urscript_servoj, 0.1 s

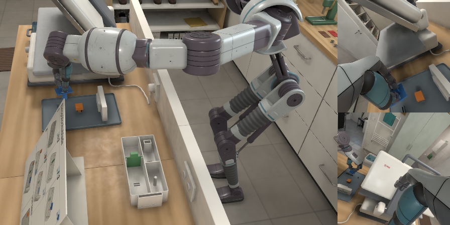R joints 139 27 -67 112 -99 109 -100, 601 28 475, 0 1 -100, 100 0 0, 119, tips 21 -14 152, 30 130 154, 6 130 155. L joints -48 132 68 66 135 -62 -64, 871 339 144, 1 1 -100, -35 94 1, 6, tips 22 -44 152, 29 -70 154, 6 -70 154. Torso joints 415. Base. Camera 638 1474 956, -12 -77 -63, -99 8 9
servoj([2.4312, 0.4718, -1.1689, 1.9511, -1.7203, 1.9053, -1.7370]) # right
rq_move(0) # right
set_thumb([0.021, -0.014, 0.152]) # right
set_index([0.030, 0.130, 0.154]) # right
set_middle([0.006, 0.130, 0.155]) # right
servoj([-0.8436, 2.3087, 1.1937, 1.1602, 2.3571, -1.0845, -1.1161]) # left
rq_move(242) # left
set_thumb([0.022, -0.044, 0.152]) # left
set_index([0.029, -0.070, 0.154]) # left
set_middle([0.006, -0.070, 0.154]) # left
set_torso([0.415])
set_base([0.000, 0.000, 0.0000])

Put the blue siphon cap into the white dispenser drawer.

servoj([2.4311, 0.4735, -1.1689, 1.9516, -1.7207, 1.9052, -1.7386]) # right
servoj([-0.7774, 2.1787, 1.1360, 1.3153, 2.2941, -0.9894, -0.9546]) # left
rq_move(255) # left
set_thumb([0.025, -0.070, 0.142]) # left
set_index([0.029, -0.054, 0.147]) # left
set_middle([0.006, -0.061, 0.150]) # left
